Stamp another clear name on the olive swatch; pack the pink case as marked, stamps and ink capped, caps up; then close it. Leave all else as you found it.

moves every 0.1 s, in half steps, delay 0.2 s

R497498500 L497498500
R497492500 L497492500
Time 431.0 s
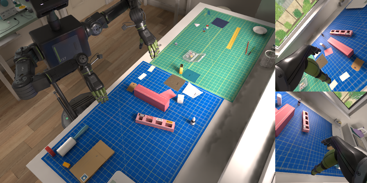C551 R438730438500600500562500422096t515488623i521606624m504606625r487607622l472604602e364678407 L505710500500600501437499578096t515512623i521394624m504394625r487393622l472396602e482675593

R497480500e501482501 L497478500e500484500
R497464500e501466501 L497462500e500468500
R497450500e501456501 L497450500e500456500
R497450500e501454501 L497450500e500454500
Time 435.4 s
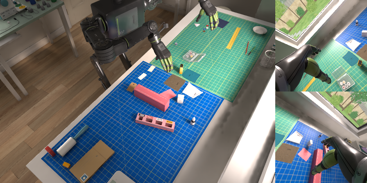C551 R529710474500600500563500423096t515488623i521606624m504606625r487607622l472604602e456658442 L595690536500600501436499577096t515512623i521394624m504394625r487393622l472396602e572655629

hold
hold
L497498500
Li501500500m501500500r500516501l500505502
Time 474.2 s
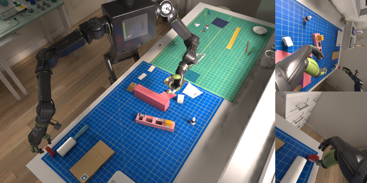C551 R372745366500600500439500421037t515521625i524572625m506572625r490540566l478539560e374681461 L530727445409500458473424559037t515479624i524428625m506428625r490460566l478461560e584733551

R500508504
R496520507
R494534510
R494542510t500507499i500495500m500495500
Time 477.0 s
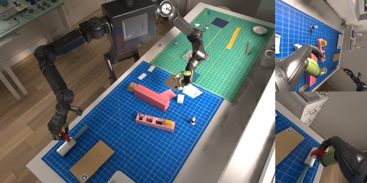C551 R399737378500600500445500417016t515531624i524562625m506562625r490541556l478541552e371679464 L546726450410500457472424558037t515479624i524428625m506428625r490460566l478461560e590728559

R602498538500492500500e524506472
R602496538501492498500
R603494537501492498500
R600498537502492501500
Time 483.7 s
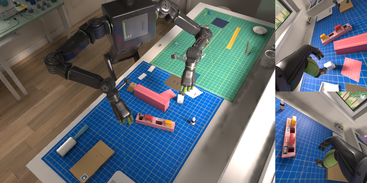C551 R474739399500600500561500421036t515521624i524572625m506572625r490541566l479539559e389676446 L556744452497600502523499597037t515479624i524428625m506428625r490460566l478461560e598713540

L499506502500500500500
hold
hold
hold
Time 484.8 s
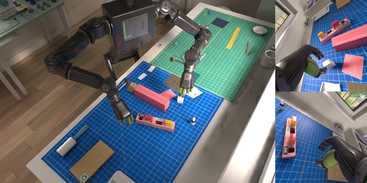C551 R475739400500600500560500420036t515521624i524572625m506572625r490541566l479539559e390676446 L556749452500600500526500597037t515479624i524428625m506428625r490460566l478461560e598714541

L500530496
L500542496
L501546498t500495500i500505500m500504500
L500542500
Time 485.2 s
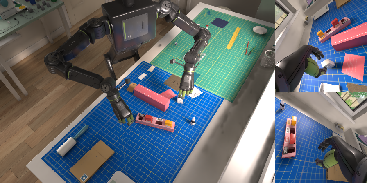C551 R475739400500600500560500420036t515521624i524572625m506572625r490541566l479539559e390676446 L556753451500600500526500597037t515479624i524428625m506428625r490460566l478461560e597716541

L499532502i500505500m500504500
L501518503t500496500i500505500m500504500
Li500505500m500504500
Lt500496500i500505500m500504500
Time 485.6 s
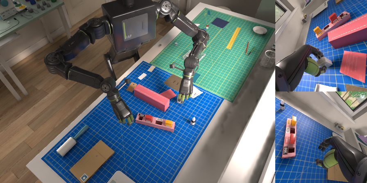C551 R475739400500600500560500420036t515521624i524572625m506572625r490541566l479539559e390676446 L556762451500600500526500597027t515474624i524433625m506432625r490460566l478461560e595719543

Lt500496500i500505500m500504500
Lt500496500i500505500m500504500
Lt500501500i499500500m500505500
L499496502t500496499i499503499m500501499
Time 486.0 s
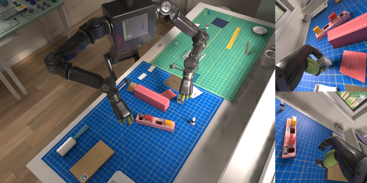C551 R475739400500600500560500420036t515521624i524572625m506572625r490541566l479539559e390676446 L557762451500600500526500597019t515471625i524438626m506437625r490460566l478461560e595719543

L499484502t501488497i499505498m500503498r500500498l501500498
L499466502t502481494i499508497m500505497r500500497
L501438503i499509497m499507497l501499497
L498416499r500500497
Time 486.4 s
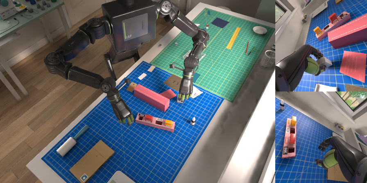C551 R475739400500600500560500420036t515521624i524572625m506572625r490541566l479539559e390676446 L556760451500600500526500597017t515470624i524439625m507438625r490460565l479461559e595719543

L487406486500502500500t501484495i499510497r500500497l501500497
L473416471r500500497l500500498
L455446450500502500500i498510497r500500497l500500498
L441476433r500500497l500500498
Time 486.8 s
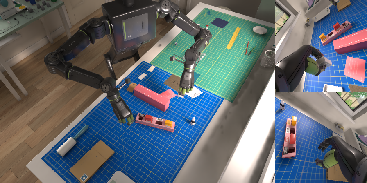C551 R475739400500600500560500420036t515521624i524572625m506572625r490541566l479539559e390676446 L555743449500600500527500596016t515469624i524439625m506438625r490460561l479460555e597714538

L434492425499502502500
L433496424499502502500r499499498l500499498e447492418
L434498425499502502500
L434496422499502502500
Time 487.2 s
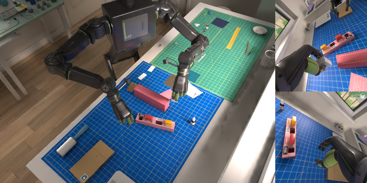C551 R475739399500600500560500420036t515521624i524572625m506572625r490541566l479539559e390676446 L542738434499600500528500596016t515469624i524439626m506438625r491460558l479460553e589713521

L434500425499502502500r500499499l500499499
L437504428497502501500
L448526441497502501500
L464546457r500498499
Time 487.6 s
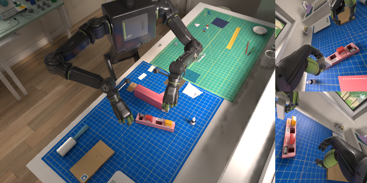C551 R475739399500600500560500420036t515521624i524572625m506572625r490541566l479539559e389676446 L526739415498600501530500595016t515469624i524439626m506438625r490459557l478459552e572709501

L484550480
L497536496
L502518501
L503506504
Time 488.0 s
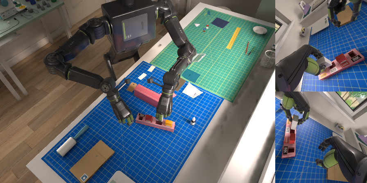C551 R475739399500600500560500420036t515521624i524572625m506572625r490541566l479539559e390676446 L521747408498600501530500595016t515469624i524439626m506438625r490457556l478458551e565710498

hold
L501498503
L501500503
L500510504499496502500
L499522506500492504500
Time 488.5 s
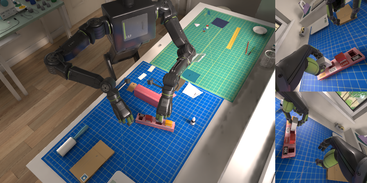C551 R475739400500600500560500420036t515521624i524572625m506572625r490541566l479539559e390676446 L521749408498600500530501595016t515469624i524439626m506438625r490457556l478458551e565711498

L499524506501492503500
L500520504
L498520503
L501522503
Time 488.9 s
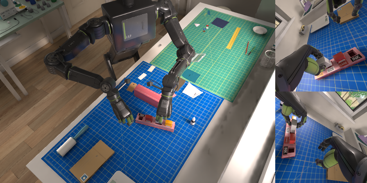C551 R475739400500600500560500420036t515521624i524572625m506572625r490541566l479539559e390676446 L520754409496600500526501597016t515469624i524439626m506438625r490457556l478458551e564714500

L501526503
L501526503
L501516503
hold
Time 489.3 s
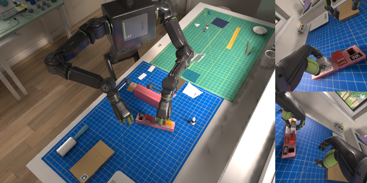C551 R475739399500600500560500420036t515521624i524572625m506572625r490541566l479539559e390676446 L520759409496600500526501597016t515469624i524439626m506438625r490457556l478458551e563716500

hold
R497498501 L501498503t502488497i499507498m500506498
R494498499 L501496503t501496499i500503499m500502499
R485498494 Lt500501500i500499500m500499500
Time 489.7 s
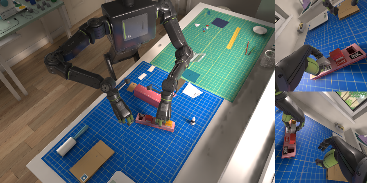C551 R475739399500600500560500420036t515521624i524572625m506572625r490541566l479539559e389676446 L520761409496600500526501597016t515470624i524439626m506438625r490457556l478458551e562717501

R477498492500502500500 L501492503t500503500i500497500m500497500
R470496488 L501482503t500504500i500495500m500495500
R463496484500502500500 L503466502t500501500m500498500r500501502l500501501
R461496483 L514444503t500504500i500493500m500495500r500502504
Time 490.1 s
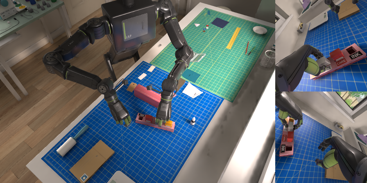C551 R470739397500600500560500420036t515521624i524572625m506572625r490541566l479539559e387676448 L520759409496600500526501597023t515473624i524436626m506435625r490457556l478458551e563716501

R461498483500502500500 L531432506500504500500r500501503l501502505e531470494
R468498487 L561450506498508499500r500501506l501501504e543472505
R474496490 L587476507498510499500
R485496494 L599492507501512498500m500499501r500500503l500500502
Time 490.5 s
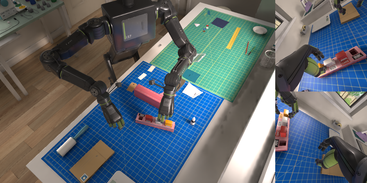C551 R462739393500600500559500419036t515521624i524572625m506572625r490541566l479539559e384676451 L525749409497600500528501596031t515476624i524430626m506430625r490458559l479460554e566713500

R490498497 L601500508501512498500r500500502
R496498500500502500500 L599502507499512497500r500500502l500500502
L601502508499512497500
L596500508499512497500r500501501l500500502
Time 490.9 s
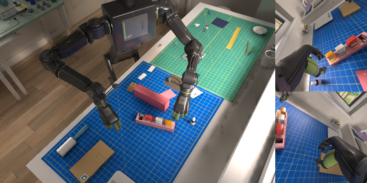C551 R459739392500600500558500419036t515521624i524572625m506572625r490541566l479539559e382676452 L549748411498600500537500593033t515477624i524429626m506429626r490459564l478461557e578709505

L589500508499510497500r500501501
L565500506499508497500
L543498505
L520498504500502500500
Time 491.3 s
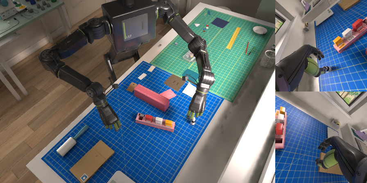C551 R459739392500600500558500419036t515521624i524572625m506572625r490541566l479539559e382676452 L566748412500600500543500590033t515477624i524429626m506429626r490460566l478461559e581707507

hold
hold
hold
L501512498
L500526496
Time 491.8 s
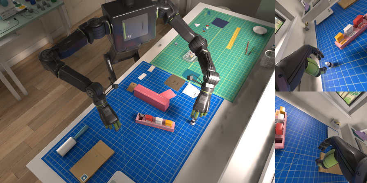C551 R459739392500600500558500419036t515521624i524572625m506572625r490541566l479539559e381676452 L569748412500600500545500589033t515477624i524429626m506429626r490460566l478461559e582706507

R501498503 L502540497
L501544498t500495500i500506500m500506500
L501542503
L501530503i500506499m500506499
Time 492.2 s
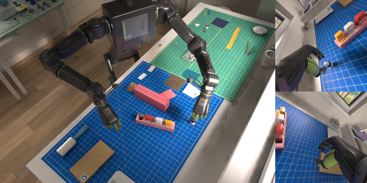C551 R459739392500600500558500419036t515521624i524572625m506572625r490541566l479539559e381676452 L570754411500600500545500589033t515477624i524429626m506429626r490460566l478461559e580707506

L501516503t500496500i500506499m500506499
Lt500496500i500505500m500505500
Lt500496500m500504500
Lt500496500i500504500m500505500
